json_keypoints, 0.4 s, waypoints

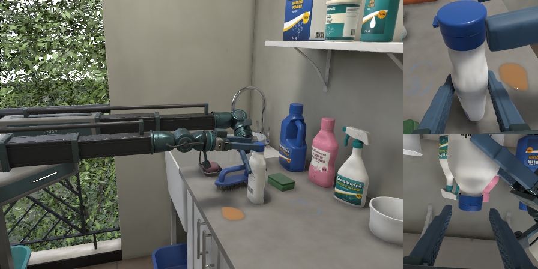R 773 508 1127, 72 68 -12, -69 73 1, 57. L 789 530 1028, 57 -62 -54, -73 -68 1, 45. Camera 1113 -463 1468, -46 84 -29, 88 48 1
{"right": {"points": [686.6, 426.5, 1142.2, 799.6, 480.1, 1127.0, 746.9, 536.2, 1127.6]}, "left": {"points": [720.4, 603.6, 1092.6, 765.5, 507.4, 1027.9, 812.9, 552.0, 1027.5]}}

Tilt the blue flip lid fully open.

{"right": {"points": [705.5, 445.2, 1142.3, 818.5, 498.8, 1126.9, 765.8, 554.9, 1127.5]}, "left": {"points": [720.6, 604.2, 1093.0, 769.2, 511.4, 1028.3, 809.4, 549.1, 1027.9]}}
